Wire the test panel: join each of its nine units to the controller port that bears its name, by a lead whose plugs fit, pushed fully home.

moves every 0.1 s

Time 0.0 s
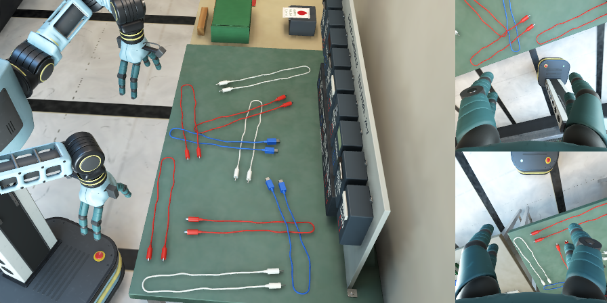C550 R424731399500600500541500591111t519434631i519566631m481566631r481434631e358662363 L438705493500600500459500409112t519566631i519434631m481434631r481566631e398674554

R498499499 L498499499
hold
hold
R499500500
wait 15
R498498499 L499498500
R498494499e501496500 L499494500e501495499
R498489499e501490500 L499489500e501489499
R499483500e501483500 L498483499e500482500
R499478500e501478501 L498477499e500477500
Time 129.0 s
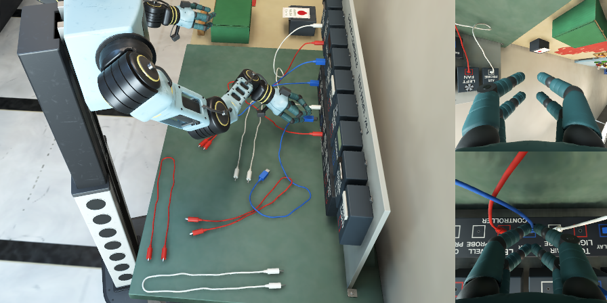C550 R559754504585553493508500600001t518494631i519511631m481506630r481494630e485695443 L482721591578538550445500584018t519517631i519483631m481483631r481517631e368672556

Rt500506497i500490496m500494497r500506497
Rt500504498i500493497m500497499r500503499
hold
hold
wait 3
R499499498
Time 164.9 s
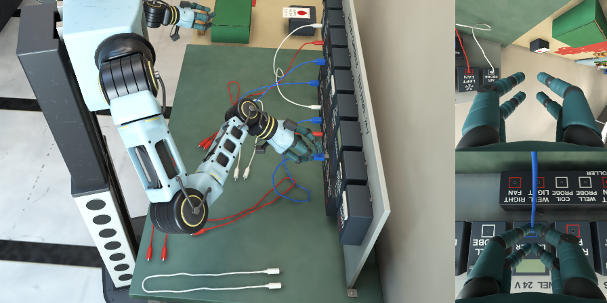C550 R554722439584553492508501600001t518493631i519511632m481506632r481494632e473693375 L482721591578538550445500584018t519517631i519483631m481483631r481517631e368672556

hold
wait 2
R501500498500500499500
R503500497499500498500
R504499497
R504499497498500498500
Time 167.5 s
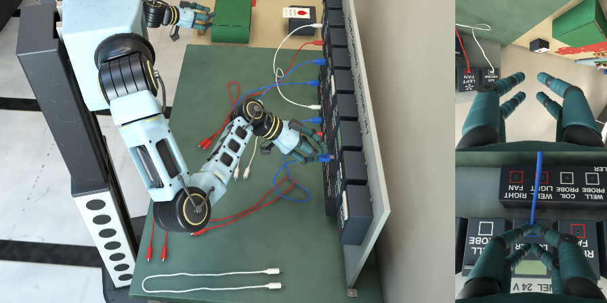C550 R557722438585552491508503600000t519494631i519510631m481506632r481494632e475693375 L481721591578538550445501584018t519517631i519483631m481483631r481517631e368672556

R512500497503499500500t500505498i500493497m500492496r500509496
R516501498502500500500i500492497m500491496
R517502498m500490496r500510496
R518503498t500506498i500490496m500489495r500511495
R517504498
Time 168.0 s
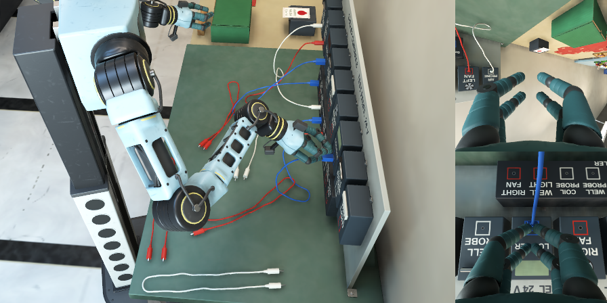C550 R560721438584553493508500600000t519494631i519510631m481506632r481494632e476693375 L480720591578537550445501584018t519517631i519483631m481483631r481517631e368672556

R514504498
hold
hold
R508504498
R503504499t500507497i500489496m500488494r500512494
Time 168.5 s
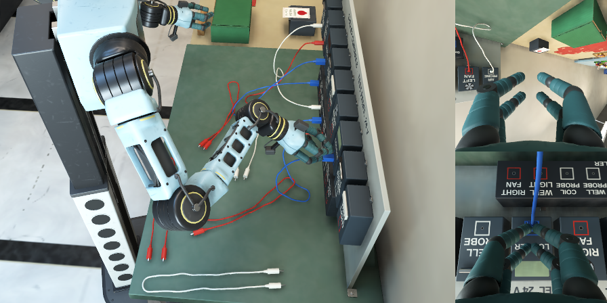C550 R560721438584554493507501600000t519494631i519510631m481506632r481494632e477693376 L480721591578537550445501584018t519517631i519483631m481483631r481517631e368672557

R500504499
R497504500
hold
R497503500
hold
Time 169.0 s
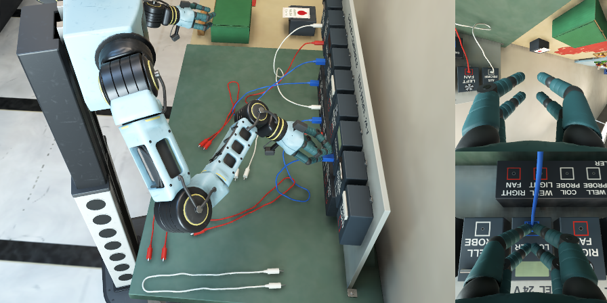C550 R560722438585552493508500600000t519494631i519510631m481506632r481494632e475693375 L482721591578538551445500584018t519517631i519483631m481483631r481517631e368672556

hold
hold
R499500499500500500500
hold
hold
hold
R499500499
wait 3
R498501500t500506497 L502502491500505500500t500499500m500501500r500498500e499501496
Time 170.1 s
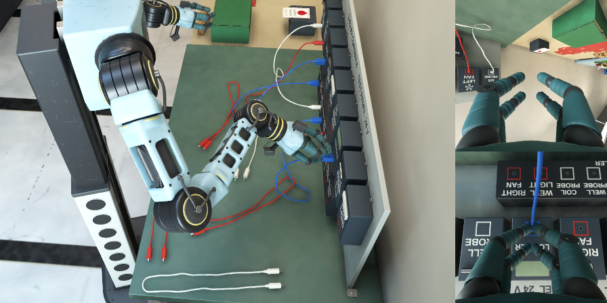C550 R560722438585552493508500600000t519494631i519510631m481506632r481494632e475693375 L482721591578538550446500584018t519517631i519483631m481483631r481517631e368672556

R497502500t500501499i500494497m500495497r500505497 L505505482500511501500t500496499i500506498m500506498r500493498e498501495
R492498500500500501500t500494500i500502499m500505499r500495499 L509508470499518501500t500498500i500503500m500502500r500498500
R485492500t500489500i500507499m500511499r500489499 L512510461499524502500t500497499i500504499m500505499r500495499
R477483501t500489501i500508501 L515512453499529502500t500500501i500500501m500499501r500501501
R469478499500500499500m500508500r500492500 L516514448499533503500
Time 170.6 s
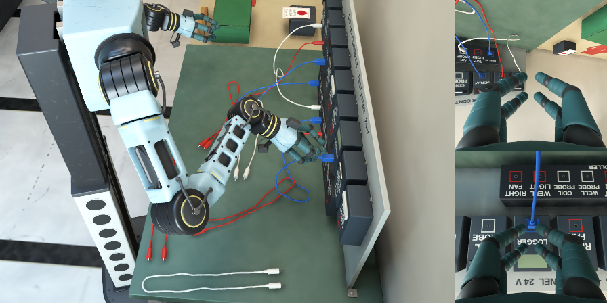C550 R554718438585553493508500600015t519484631i519515631m481514631r481485631e474692374 L487725575589540524474500597011t519514631i519486630m481487631r481513631e368671558

R463480487500501492500t500498500i500503500 L517516445499535503500
R460486471499502484500i500501500 L519515444500535503500
R464496453498502479500 L519515443500535503500r500501500
R471504442498502480500 L519515442500536503500
R478509436499501489500 L519516442500536503500
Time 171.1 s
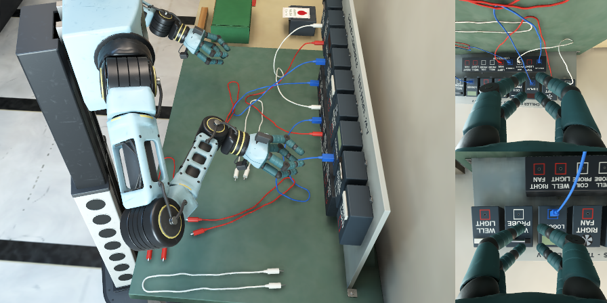C550 R539715422594533490510500599017t519483631i519517631m481517631r481483631e464680359 L495732549587543476526500597012t519514632i519486631m481486631r481514631e381670575

R482510435500501499500 L519516443501536503500
R485510437501501505500 L519515446502535503500
R486509441501502507500 L518515450502533503500e568503529
R488508447 L517515452502533503500e563511516
R488507452 L517516450503534503500e559521504
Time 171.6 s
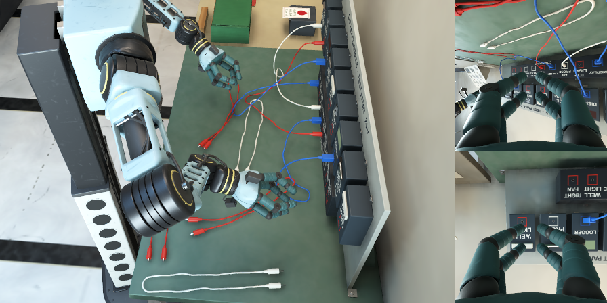C550 R533719396592538490511499599017t519483631i519517631m481517631r481483631e471646349 L503739524564546438569500572012t519514632i519486631m481486631r481514631e408673589

R489506461 L517516447504536503500e558530492
R491504469499501500500 L518516445504536503500
R494503481 L518515444504535502500
R497501490 L518515445504534502500
L516513451503530501500
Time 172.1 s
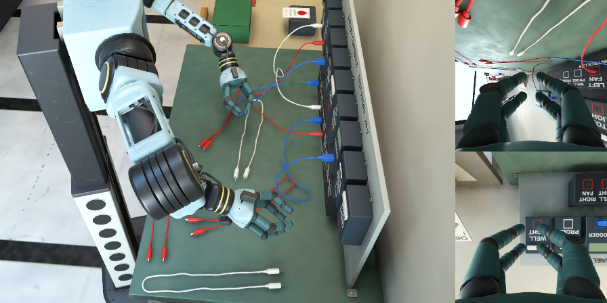C550 R530721386592538489512500599017t519483631i519517631m481517631r481483631e475636351 L510746499524551417596500528012t519514632i519486631m481486631r481514631e432688581

L514510458503526501500
L510507467502520500500
L507505475502515500500
L504503485501509500500
hold
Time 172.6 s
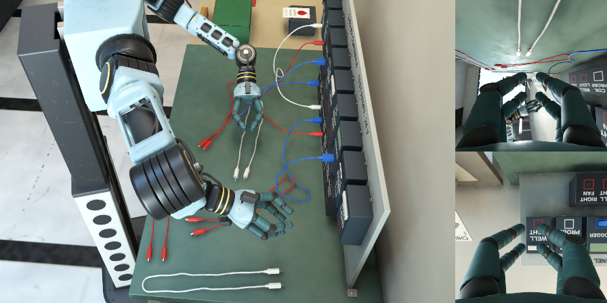C550 R530721386592538489512500599017t519483631i519517631m481517631r481483631e475636351 L514749487501553415600501502012t519514632i519486631m481486631r481514631e449694568

hold
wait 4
R498499501 L500500501
hold
hold
hold
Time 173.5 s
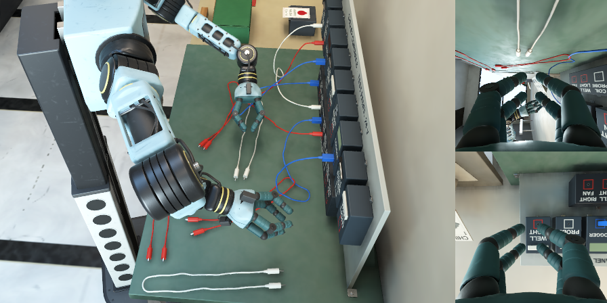C550 R530721386592538489512500599017t519483631i519517631m481517631r481483631e475636351 L514749487501553415600500502012t519514632i519486631m481486631r481514631e450694568

hold
B500503493
B501508478
B502514460
B503519446
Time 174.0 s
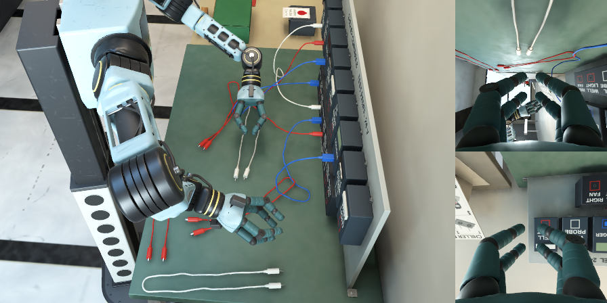C550 R522721381591538481520500598017t519483631i519517631m481517631r481483631e467636351 L515749483494553415600500493012t519514632i519486631m481486631r481514631e456694569

B504523438
B504523437
B504521442
L499500500 B503517452
B502512467
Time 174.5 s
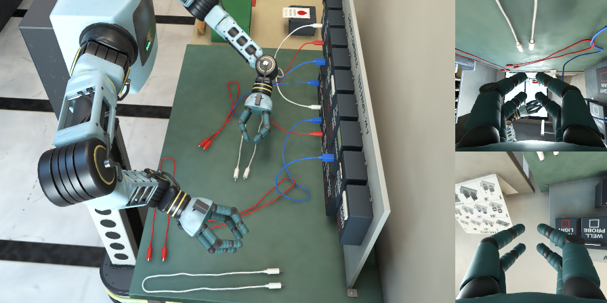C550 R502721374585538463540500592017t519483631i519517631m481517631r481483631e441636355 L516749475477553418596500473012t519514632i519486631m481486631r481514631e477694570

B500505485
hold
hold
hold
hold
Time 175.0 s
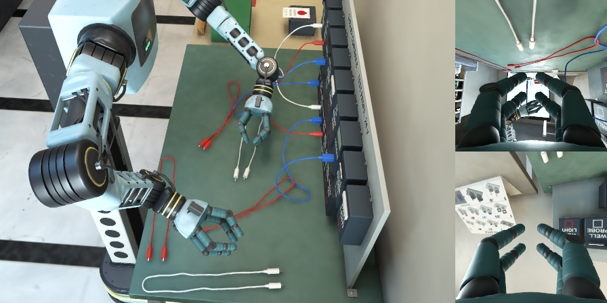C550 R500721372584538462541500591017t519483631i519517631m481517631r481483631e438636356 L516749474476553419596500472012t519514632i519486631m481486631r481514631e479694570

hold
hold
hold
hold
L496504493
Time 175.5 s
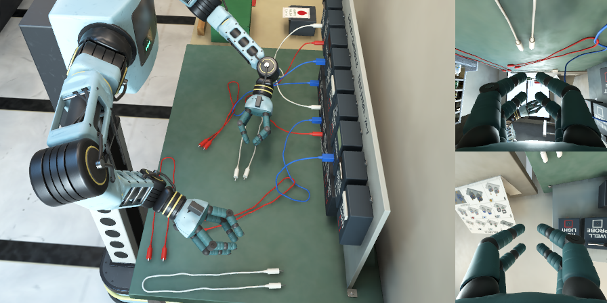C550 R500721373584538462541500591017t519483631i519517631m481517631r481483631e438636356 L516749474476553419596500472012t519514632i519486631m481486631r481514631e479694570

L494509486500501499500
L493512482
L494511484
L496507490
L497504495
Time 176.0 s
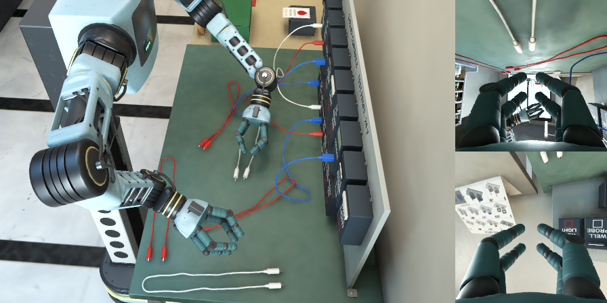C550 R500721373584538462541500591017t519483631i519517631m481517631r481483631e438636356 L514754467475553419596500471012t519514632i519486631m481486631r481514631e480696565

hold
hold
hold
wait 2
L499508500500501500500
L499517499
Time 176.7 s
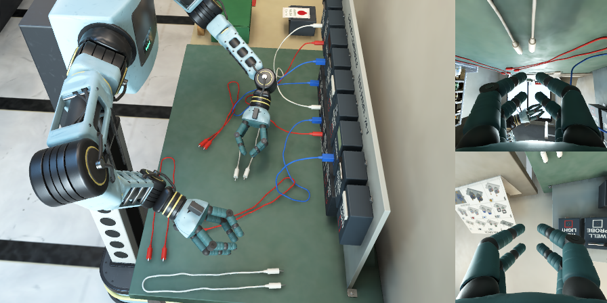C550 R500721373584538462541500591017t519483631i519517631m481517631r481483631e438636356 L514756467475553419595500470012t519514632i519486631m481486631r481514631e480696564

L499526498
L500530497500501500500
L499529498
L499525499
L498519500
